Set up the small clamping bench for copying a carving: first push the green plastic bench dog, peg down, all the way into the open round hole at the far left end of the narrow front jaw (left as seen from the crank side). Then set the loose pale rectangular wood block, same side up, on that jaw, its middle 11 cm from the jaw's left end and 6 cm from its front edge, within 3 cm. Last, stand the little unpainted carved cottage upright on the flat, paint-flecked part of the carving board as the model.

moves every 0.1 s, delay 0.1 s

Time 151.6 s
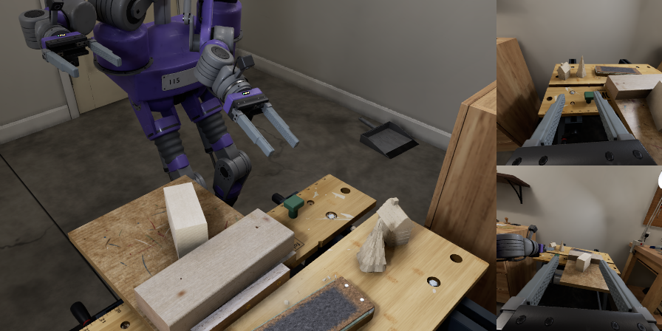C536 R425586452571507430430493429080e409504528 L513619423557541429425492435056e482533546

L494518473514499502500
L501516479508499501500
L504511488
L503504495501500500500
hold
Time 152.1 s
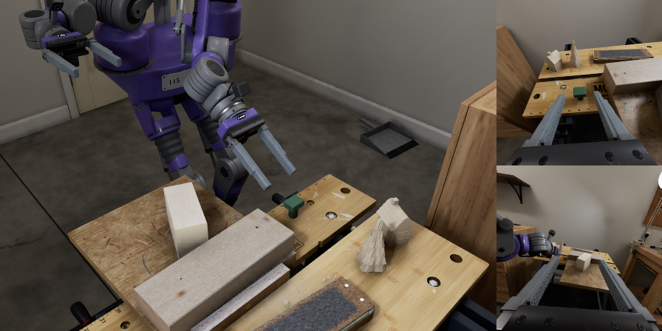C536 R425586452571507430430493429080e409504528 L513626414557552436426500433056e481541540

hold
L501501500
L505505495
L510510489499500500500
L512513486
L512513486
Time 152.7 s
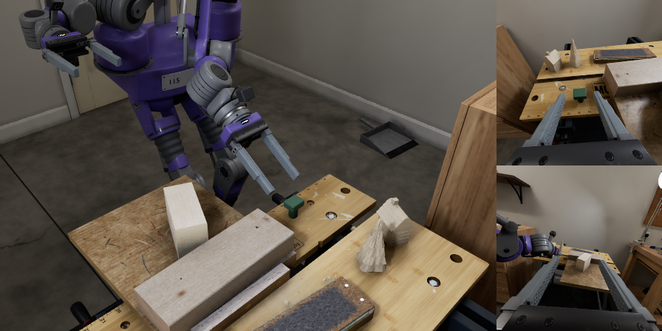C536 R425586452571507430430493429080e409504528 L516629411557551436426500433056e482547537

L510511489
L507509492
L504505496
hold
hold
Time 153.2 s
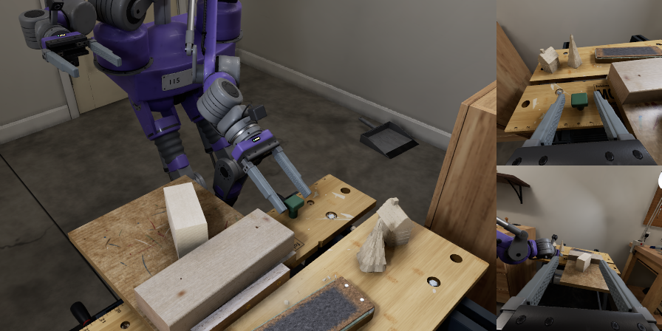C536 R425586452571507430430493429080e409504528 L520634406557551436426500433056e484552535

hold
L499500500500501500460
L500500500500501500460
L500500500500500500460
L500500500500500500460
hold
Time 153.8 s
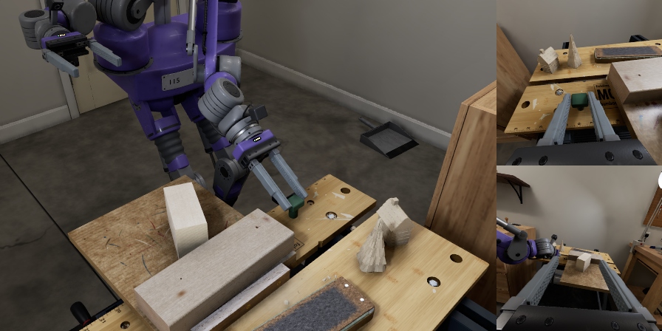C536 R425586452571507430430493429080e409504528 L520634406557551436425500434031e484552535

hold
L502496501
L506488504500499500500
L516486510
L528492518
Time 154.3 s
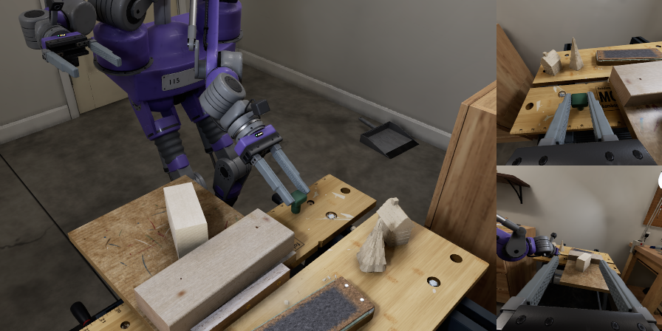C536 R425586452571507430430494429080e409504528 L523630408557551436426500433031e485548537

L535498523
L537500525500499500500
L537500524
L536501523500499500500
L529504519500499500500
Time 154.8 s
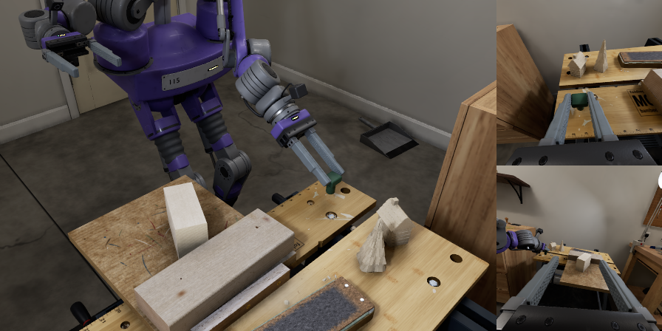C536 R425586452571507430430493429080e409504528 L542630421558551437426500432031e494540542

L519509512
L509509506
L503505502
hold
L500500500
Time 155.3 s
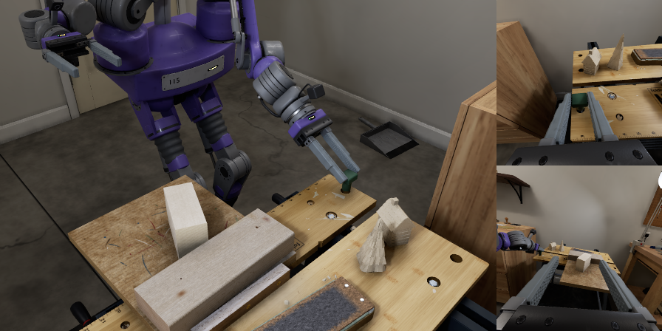C536 R425586452571507430430493429080e409504528 L548633425558551437427500432031e497541543

hold
L500501500
L500502501
L500505501
L500509501
L500512500
L500513500
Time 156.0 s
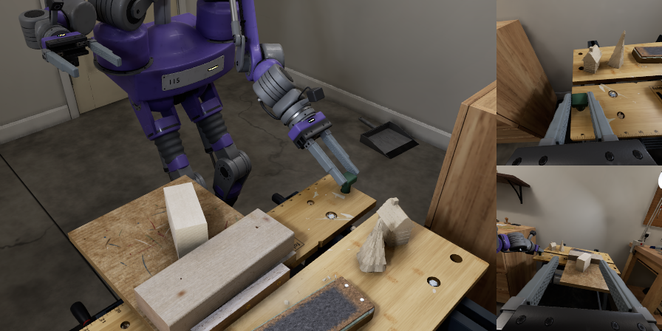C536 R425586452571507430430493429080e409504528 L548636425558551437427500432031e497543542

L500512500
L500509500
L500505500
hold
L500503500500500501520
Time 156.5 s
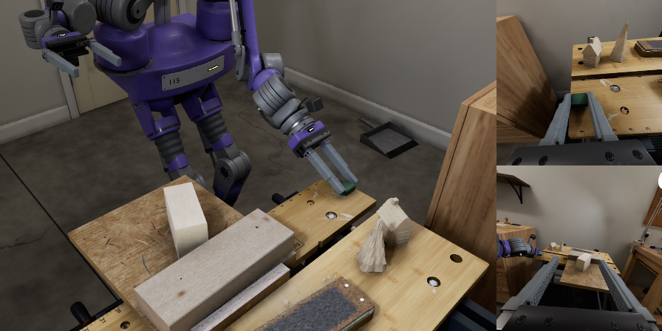C536 R425586452571507430430493429080e409504528 L548640425558551437427500432031e497546540

hold
hold
hold
hold
hold
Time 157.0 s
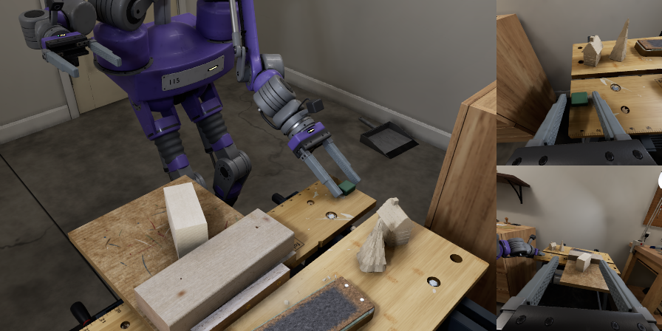C536 R425586452571507430430493429080e409504528 L548641425558551437427499432051e497546540

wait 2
L492491508
L482481515
L469474513500502500500
L460472506500504500500
L453475494500505500500
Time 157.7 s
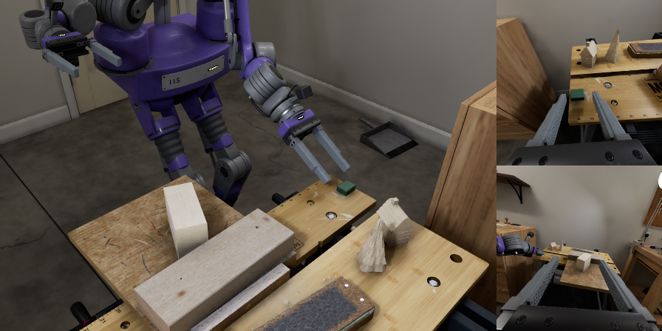C536 R425586452571507430430493429080e409504528 L540634429557551436426499433051e494538544

L451479484500507500500
L451481479500508500500
L450481479500509500529
L450481479500510500500
L450480479500510500500
